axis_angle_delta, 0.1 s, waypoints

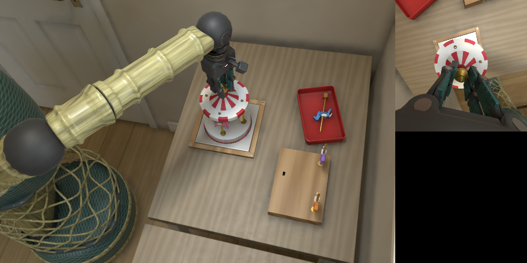R 824 -82 220, -1 1 -100, -81 -59 0, 25. Camera 817 -785 1177, -7 51 -86, 98 -11 -15

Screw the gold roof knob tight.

position: 0.0 0.0 0.0; rotation: 0.04 -0.01 -1.00 0.6; gripper: 6.0
